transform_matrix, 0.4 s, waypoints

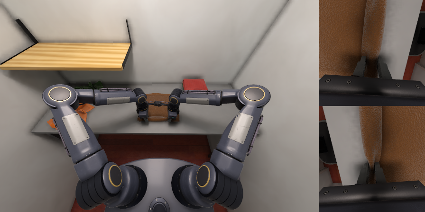R 434 -69 823, -4 10 -99, 100 -1 -4, 14. L 439 88 823, -4 -11 -99, -100 1 4, 28. Base. Head 0 52. Camera 48 0 1469, 61 0 -79, 0 -100 0
right matrix: 0.016 0.999 -0.039 0.434 0.994 -0.012 0.105 -0.069 0.104 -0.041 -0.994 0.823; gripper: 0.014
left matrix: -0.004 -0.999 -0.041 0.439 -0.994 0.008 -0.105 0.088 0.105 0.040 -0.994 0.823; gripper: 0.028
base: 0.000 0.000 0.000
head: 0.000 0.908

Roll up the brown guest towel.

right matrix: 0.031 0.985 -0.170 0.440 0.994 -0.013 0.106 -0.070 0.102 -0.172 -0.980 0.823; gripper: 0.005
left matrix: 0.010 -0.986 -0.169 0.446 -0.994 0.008 -0.106 0.087 0.105 0.169 -0.980 0.823; gripper: 0.011
base: 0.000 -0.001 0.000
head: 0.002 0.906
